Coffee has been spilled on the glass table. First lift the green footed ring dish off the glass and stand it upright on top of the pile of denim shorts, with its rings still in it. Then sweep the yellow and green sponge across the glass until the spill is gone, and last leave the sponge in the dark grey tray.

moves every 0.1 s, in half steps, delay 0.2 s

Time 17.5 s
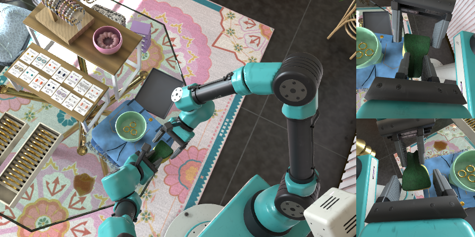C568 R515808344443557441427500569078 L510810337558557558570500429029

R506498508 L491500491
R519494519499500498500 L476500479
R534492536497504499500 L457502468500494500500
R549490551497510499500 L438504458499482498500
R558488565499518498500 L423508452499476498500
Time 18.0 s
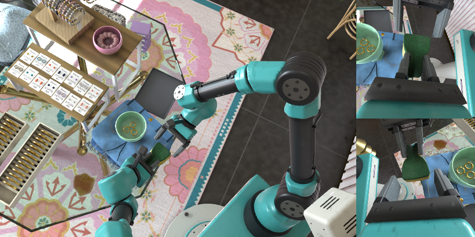C568 R520807348443557441428501570079 L505810333557557559572500430029

R562488572497526499500 L411514449497472499500
R564490577497530499500 L406524456497472499500
R563490580499532498500 L403532464497474499500
R563492578499532498500 L403538473497478499500
R561492579499530498500 L403546482498480501500
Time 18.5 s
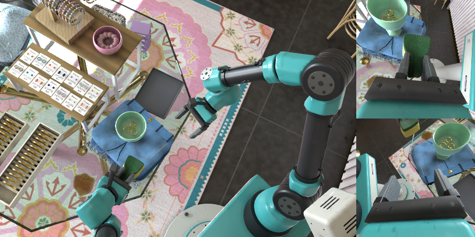C568 R536804368431556455447503585079 L481815321542557570586498450029

R562492581499530498500 L405552495498482501500
R562492581500532500500 L410558504498484501500
R563492580502532499500 L412562512498486501500
R563492580502530499500 L416564516499488503500
R564492582502530499500 L417566518499490503500
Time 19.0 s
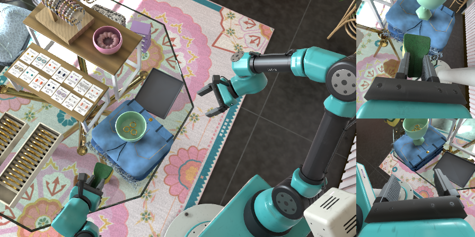C568 R554801390421557477474503597079 L455829320531558575593497464029

R563492580502530499500 L418566520500490504500
R559492575504528500500 L421566521500490504500
R557494572504524500500 L431568524502492504500
R547494557504520498500 L447566525501494502500
R533496542502516499500 L467562524
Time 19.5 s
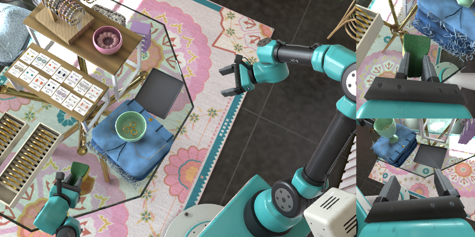C568 R571799411418557499500501600079 L434847325523559578596500472029

R519498524 L485558523
R507500510 L497554524
R501500502502502499500 L514540511500504500500
L537518490500514500500
R500498500500500500500 L556506473500522500500
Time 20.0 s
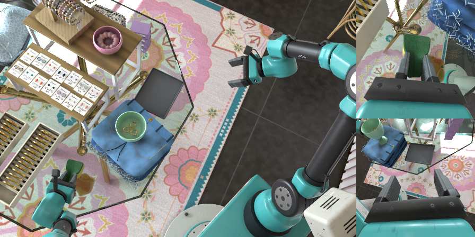C568 R576799417418557506507500600079 L430861331522559578596500472029

L563504470499526498500
L562502468499526498500
L564502467499526498500
L544502468499522498500
L513502469
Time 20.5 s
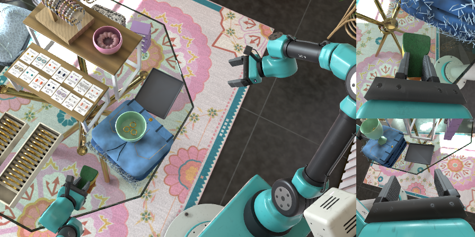C568 R576798417418557506508500600079 L444862324537559572589500454029

L493502470500506500500
L486500469
L475500481500496500500
L462502506499486498500
L454502524497480499500
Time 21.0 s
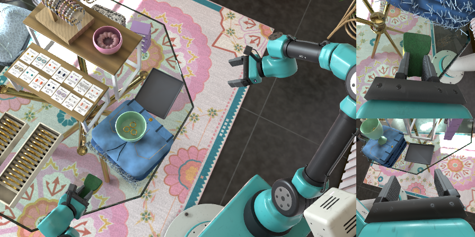C568 R576798417418557506508500600079 L445862316543559569585500447029

L450500530498478501500
L453500531501476502500
L451500532501476502500
L461486520500482500500
L479458502500490500500
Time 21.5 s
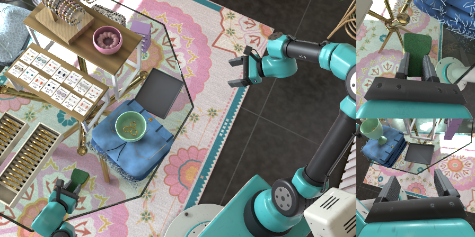C568 R576798417418557506508500600079 L433863322529559576593500464029

L500432487501500502500
L523420479500506500500
L548422475500512500500
L571432477500516500500
L585442477502518499500
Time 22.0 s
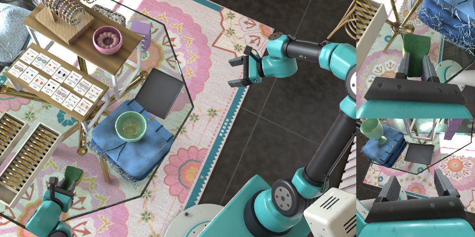C568 R576798417418557506508500600079 L432848320526559576595500467029

L589446477501520497500
L589448477501520497500
L590448478502520499500
L587450478502520499500
L581454479501518497500
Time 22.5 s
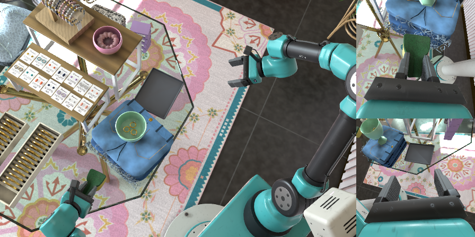C568 R576798417418557506508500600079 L458831313540558571587500450029

L566462484499514498500
L548472489500510500500
L529484492502506499500
hold
L502498499500502500500
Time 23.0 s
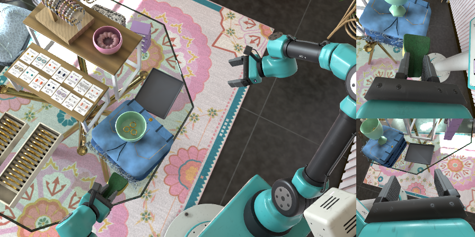C568 R576798417418557506508500600079 L474821309548557566581500441029

L500500500
hold
L508500507496500500500
L525498519491500500500
L547494534485500501500
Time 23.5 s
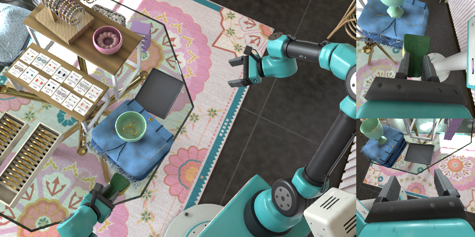C568 R576798417418557506508500600079 L474821309549558565580499441029

L565492548477500503500
L578492559473500505500
L584490563472498507500
L584488563476496510500
L582488564480496513500
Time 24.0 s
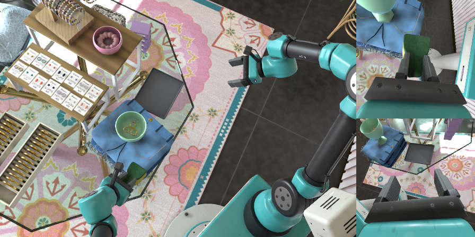C568 R576798417418557506508500600079 L490820321547571553581491442029

L583490565483494515500
L580490569487492518500
L576494573490490516500
L569498582493488517500
L558504587497484517500
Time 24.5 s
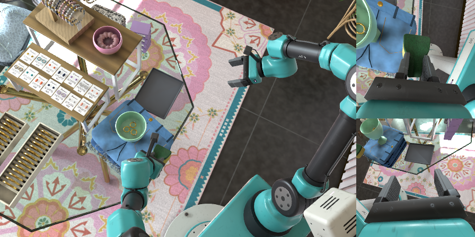C568 R576798417418557506508500600079 L513817339532585542585493448029

L549508596499480516500
L535516599503476514500
L521522606506470512500
L506526603509468509500
L497530600511466508507
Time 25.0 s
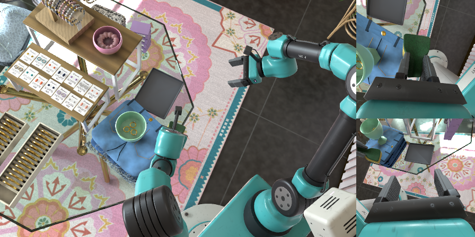C568 R576798417418557507508500600079 L527821367509589546595507468029

L489532593513464507500
L482534588514464506500
L479534583515466503500
L479534583515466503500
L478534581518468504500
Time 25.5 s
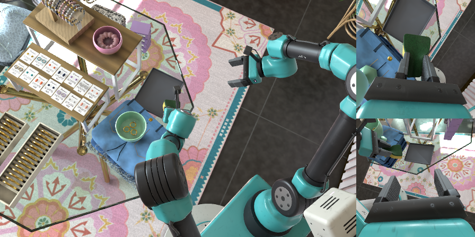C568 R576798417418557507508500600079 L525829390490583554599514498029

L480534580520468503500
L480532575523468502500
L479530574523470502500
L478536572522472500500
L479542565524472499500
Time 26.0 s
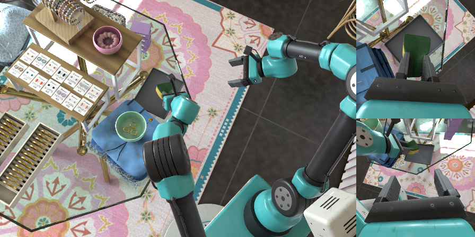C568 R576798417418557507508500600079 L521838412470572563595513530029

L479546551521474498500
L481552541520476499500
L482554530517480498500
L481560521513484498500
L482554514506490499500
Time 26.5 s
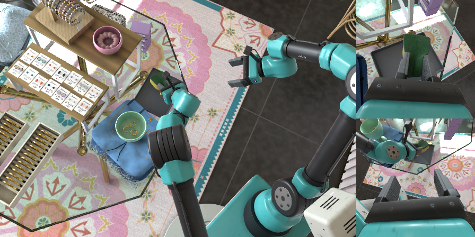C568 R576798417418557507508500600079 L517849427456560567585503553029

L489542510
L494526505
L498512501
hold
L500502500
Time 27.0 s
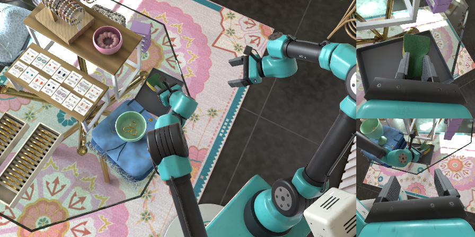C568 R576798417418557506508500600079 L514860430452557567581500558029

hold
L498502501500500500540
L498502501500500500540
L500502500500500500540
L500500500500500500530
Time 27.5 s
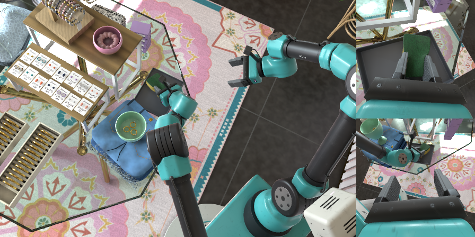C568 R576798417418557506508500600079 L514860430452557567581500558043

hold
hold
hold
hold
L503490496
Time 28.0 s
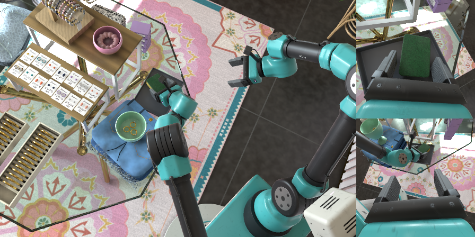C568 R576798417418557506508500600079 L514861430452557567581500558080

L505476493
L509458486
L512440476
L514430466
L513426455
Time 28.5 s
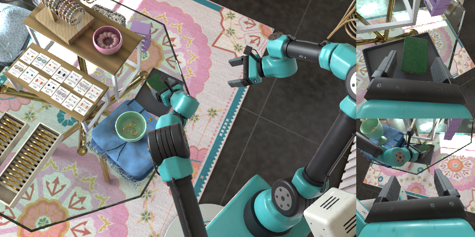C568 R576798417418557506508500600079 L516852427452557567581500558080

L511430452
L509438452
L507452461
L505466470
L504482482
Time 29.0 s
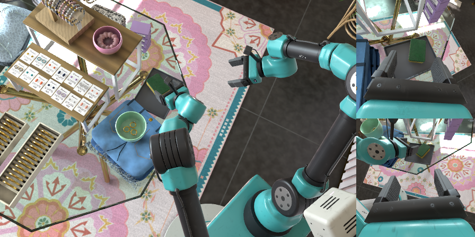C568 R576798417418557506508500600079 L519835415452557567581500558080

L501492493
hold
hold
L500500500
hold
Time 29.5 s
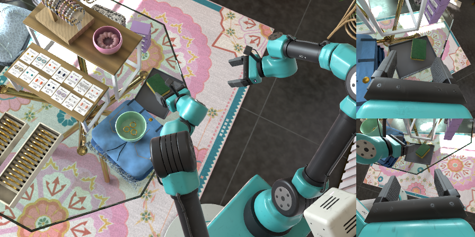C568 R576798417418557506508500600079 L519832412452557567581500558080

hold
hold
hold
hold
hold
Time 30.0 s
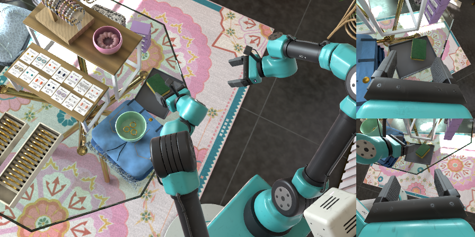C568 R576798417418557506508500600079 L519832412452557567581500558080

hold
hold
hold
hold
hold
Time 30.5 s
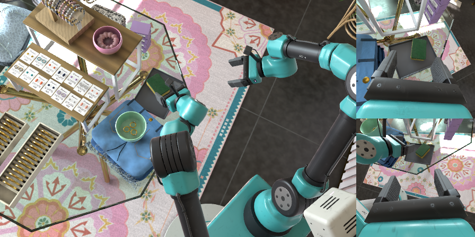C568 R576798417418557506508500600079 L519832412452557567581500558080

hold
hold
hold
hold
hold
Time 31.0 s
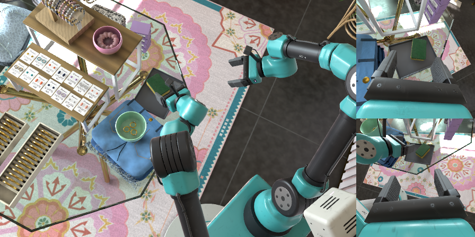C568 R576798417418557506508500600079 L519832412452557567581500558080

done
